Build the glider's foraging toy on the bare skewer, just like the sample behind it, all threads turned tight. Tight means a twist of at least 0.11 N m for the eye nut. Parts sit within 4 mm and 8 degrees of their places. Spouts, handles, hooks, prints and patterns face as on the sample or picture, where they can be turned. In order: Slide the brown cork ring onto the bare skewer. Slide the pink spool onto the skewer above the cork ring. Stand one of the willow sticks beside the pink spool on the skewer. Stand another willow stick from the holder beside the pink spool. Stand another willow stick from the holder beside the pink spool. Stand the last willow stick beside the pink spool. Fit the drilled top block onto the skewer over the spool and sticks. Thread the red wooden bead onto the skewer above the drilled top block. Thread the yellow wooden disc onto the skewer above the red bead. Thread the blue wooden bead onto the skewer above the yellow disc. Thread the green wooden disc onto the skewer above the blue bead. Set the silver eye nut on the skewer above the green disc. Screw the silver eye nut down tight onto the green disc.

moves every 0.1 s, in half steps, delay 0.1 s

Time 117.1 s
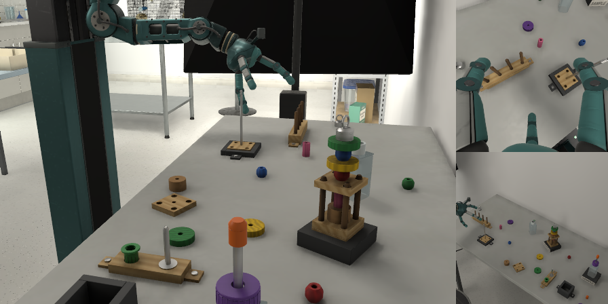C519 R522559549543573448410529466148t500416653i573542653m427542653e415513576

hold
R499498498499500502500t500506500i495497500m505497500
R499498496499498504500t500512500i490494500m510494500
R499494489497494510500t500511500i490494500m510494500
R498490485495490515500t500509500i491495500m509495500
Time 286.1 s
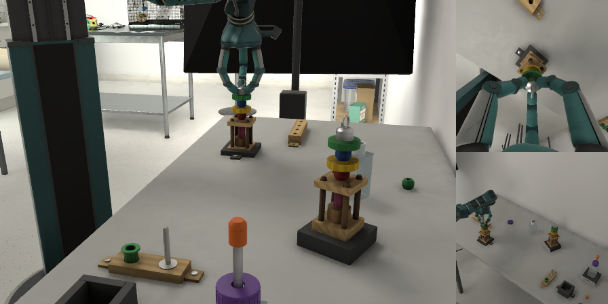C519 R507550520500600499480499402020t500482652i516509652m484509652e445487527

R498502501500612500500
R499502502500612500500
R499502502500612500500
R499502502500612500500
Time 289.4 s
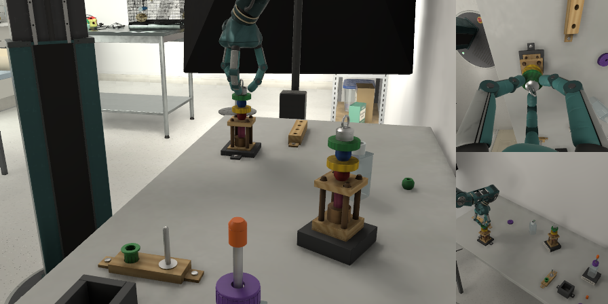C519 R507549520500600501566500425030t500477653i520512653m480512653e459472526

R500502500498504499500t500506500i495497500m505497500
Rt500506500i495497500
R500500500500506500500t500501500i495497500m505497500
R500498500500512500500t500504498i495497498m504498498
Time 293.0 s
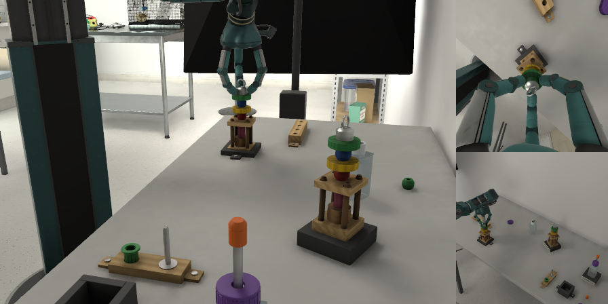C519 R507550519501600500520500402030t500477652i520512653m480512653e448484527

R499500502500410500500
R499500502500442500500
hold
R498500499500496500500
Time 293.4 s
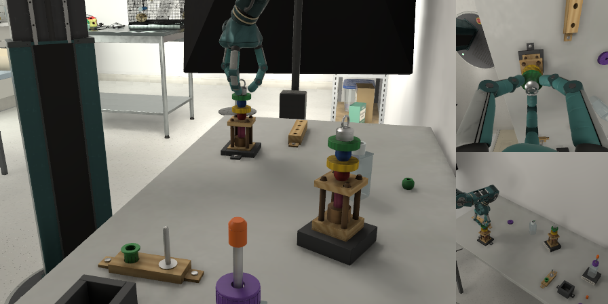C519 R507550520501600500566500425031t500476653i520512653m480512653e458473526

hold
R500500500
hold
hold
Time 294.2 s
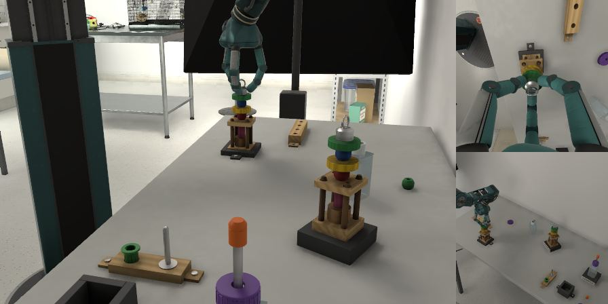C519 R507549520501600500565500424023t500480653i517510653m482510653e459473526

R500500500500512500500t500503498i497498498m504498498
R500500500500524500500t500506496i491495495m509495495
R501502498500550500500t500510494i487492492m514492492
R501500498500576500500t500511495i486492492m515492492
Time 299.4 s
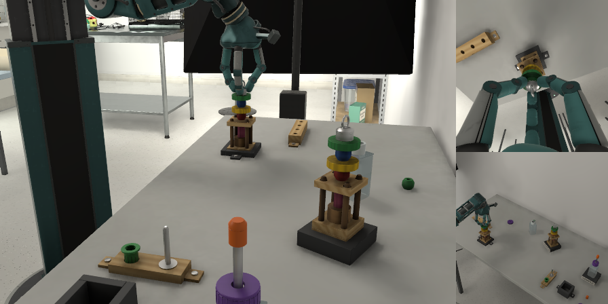C519 R507550520500600500403499474020t500482652i516509652m485509652e429499536

R500500500500564500500
R500500500
R500500500500504500500
hold
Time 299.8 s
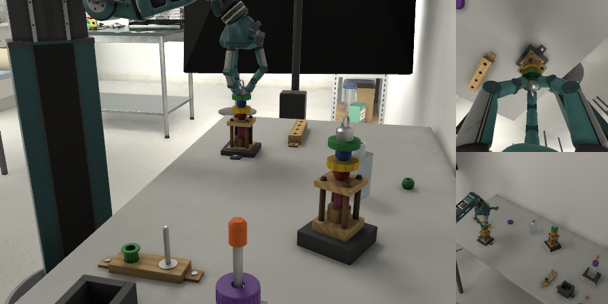C519 R507550520500600500401500511020t500482652i516509652m485509652e427500539

hold
R500500500500498500500t500507497i492495496m509495496
R500500500500492500500t500502499i498499499m502499499
R500500500500470500500t500499500i501500500m499500500
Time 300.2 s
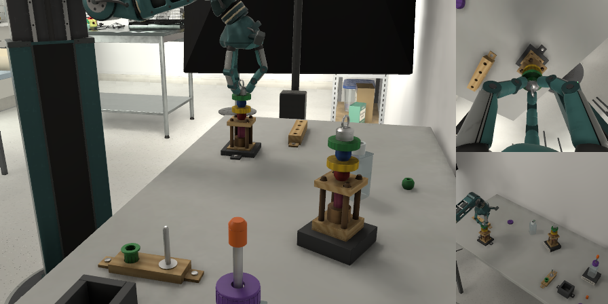C519 R507550520500600500400500510020t500482652i517510652m485509652e427500539

R500500500500446500500t500499500i501501500m499501500
R500500500500424500500t500498500i501501500m499501500
R500500500500408500500t500498500i502501500m498501500
R500498500500400500500t500498500
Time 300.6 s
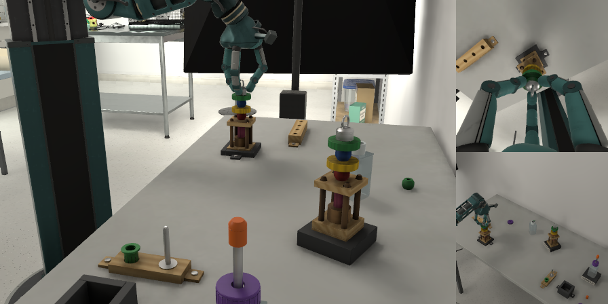C519 R507550520500600499405499469024t500480652i519511652m483510653e428499537

R501498498500400500500t500499500
R501498498500402500500t500499500m498501500
R501498498502408499500
R502498501502442499500t500499500
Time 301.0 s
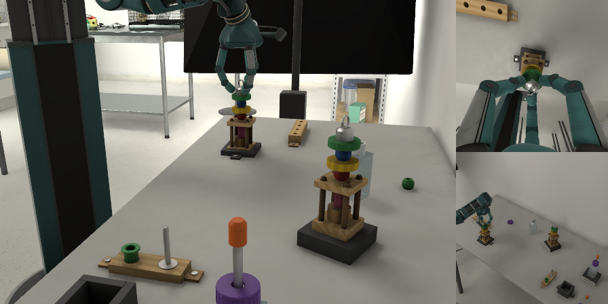C519 R507549520500600499448499414028t500478652i520511652m481511653e436494531

R502500501500476500500
R500500500
hold
R498500499500502500500t500502500i498499500m503498499
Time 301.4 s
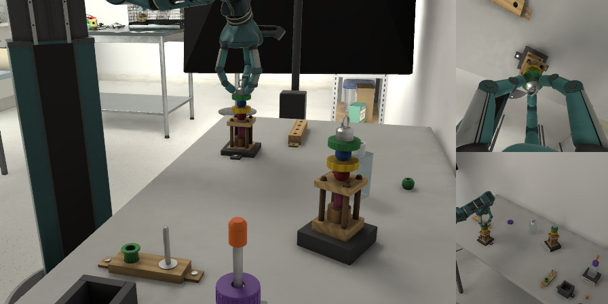C519 R507549520500600499465499406029t500477652i520512652m480511653e440491529

Rt500504500i496498500m505497499
R501502498500504500500m505497500
R501500498500506500500t500504500i496498500
Rt500504501i501500500m499500500
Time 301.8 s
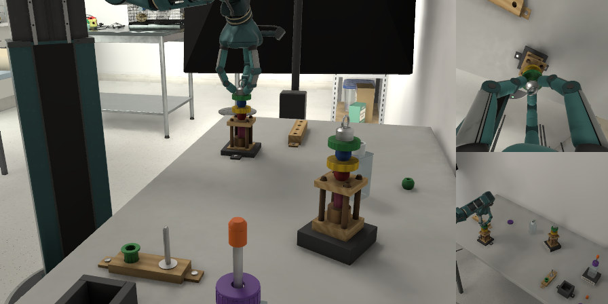C519 R507549520500600499463500407023t500481652i518510653m483510653e440491529

R500500500500504500500t500503499i494497497m506497497
R500502500500508500500t500510494i484491491m517490490
R500502500500514500500t500517490i476486485m525486484
R500500500500522500500t500513493i481489489m519489489
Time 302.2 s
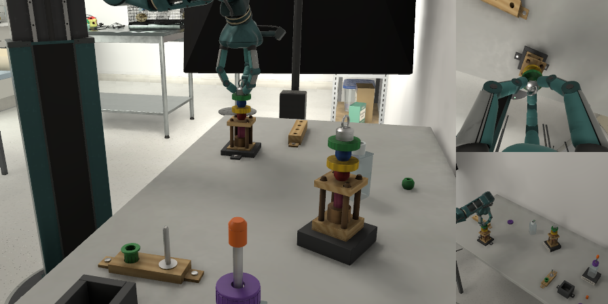C519 R507550520500600499459500409020t500483652i516509652m485509652e439492529

R500500500500538500500
R500500500500556500500t500514493i480489488m519489488
R500502500500574500500t500516492i478487487m522488487
R500502500500586500500t500518490i475486484m524486484
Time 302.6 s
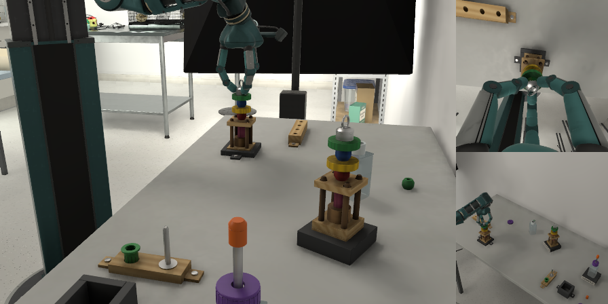C519 R507550520500600500433500426019t500483651i516509652m485509652e435495531

R500502500500590500500i474486483m525486483
R500502500500590500500t500519490
R500502500498590499500i475486484
R499500502498582499500
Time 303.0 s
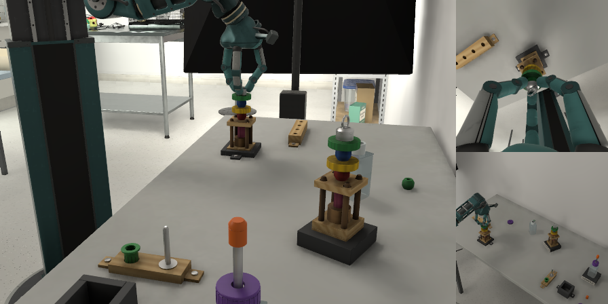C519 R507550520500600500402500479018t500483651i516509652m485509651e429499536

R501500502500554500500
hold
R500500500500506500500
hold
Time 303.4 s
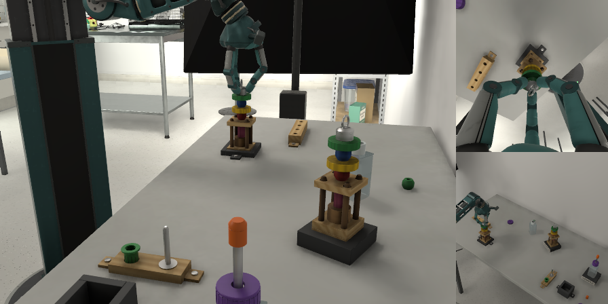C519 R507550520500600499401500510018t500483652i516509652m485508651e427500539

hold
Rt500515492i481489489m519489489
Rt500505498i493496497m507496497
R500498500t500499500i501500500m499500500
R500496500t500499500
R500486500t500499500i501501500m498501500
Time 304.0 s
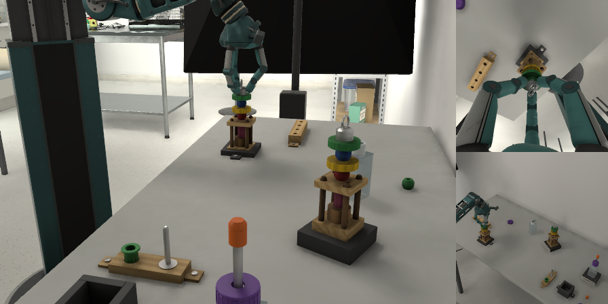C519 R507549520500600499401500511021t500481652i517510652m485509652e427500539

R500470500t500498499i501501499
R493448502499498496500t500495500i504503500m495503500
R484434504497494491500t500489500i510506500m490506500
R469446507493488481500t500484501i514508501m485508501
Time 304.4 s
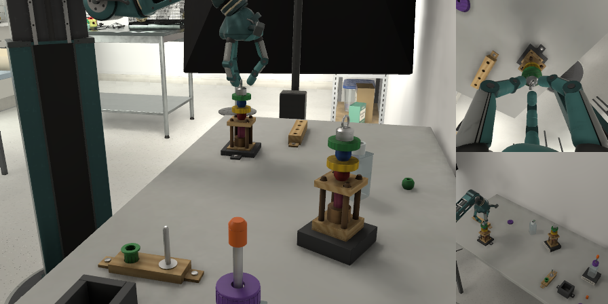C519 R507543520501600499401501511026t500478652i519511652m482510652e427500539

R455464511489484474500
R446476513487482469500i507504500m492505500
R446478513485482468500t500497500
R448480513487482469500
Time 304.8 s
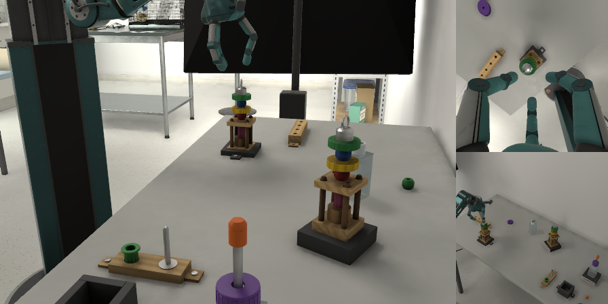C519 R499534522519598493402519500057t500463653i532518653m469518653e412506543

R450482514487480469500
R453482511489482469500
R460484509489486474500
R470488508493490481500
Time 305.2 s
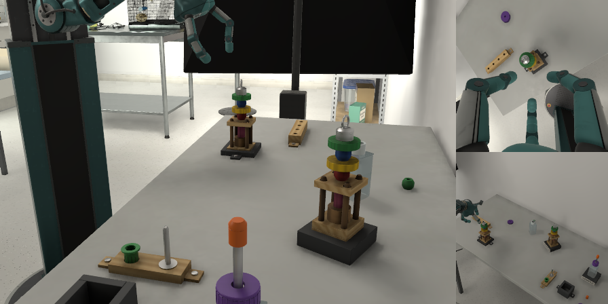C519 R490530524541590488409539484060t500462653i533519652m467519652e392508549

R482494505495494488500
R493498502
hold
hold
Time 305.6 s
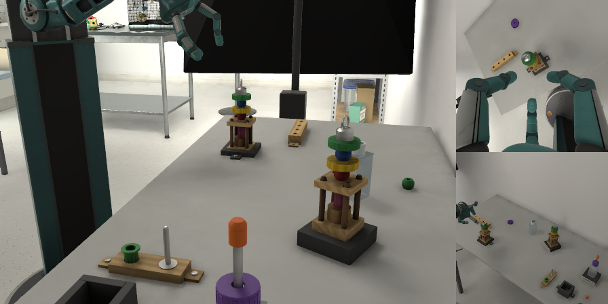C519 R485528525551585486415547478060t500462653i533519652m467519652e383507553

R500500500
hold
hold
hold
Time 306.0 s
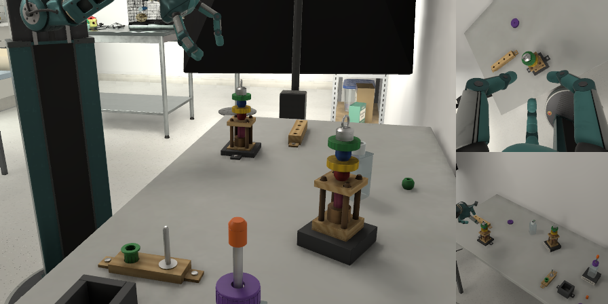C519 R486528525550585486414547478060t500462653i533519652m467519652e383507553

hold
hold
hold
hold
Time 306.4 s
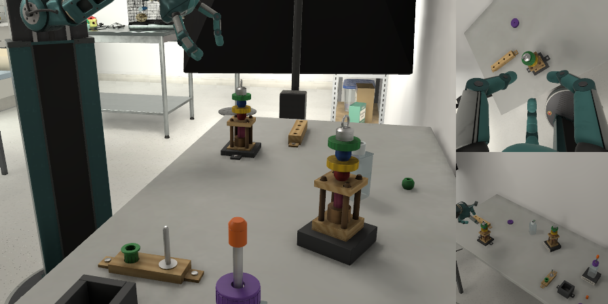C519 R485528525550585486414547478060t500462653i533519652m467519652e383507553

hold
hold
hold
hold
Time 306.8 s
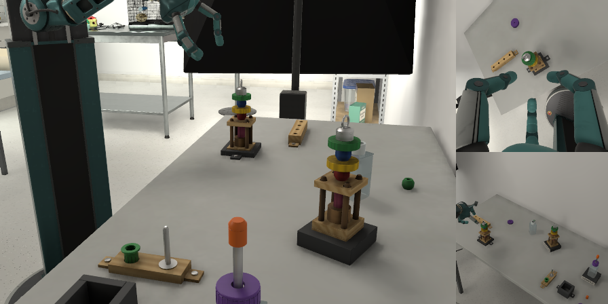C519 R485528525550585486414547478060t500462653i533519652m467519652e383507553

done
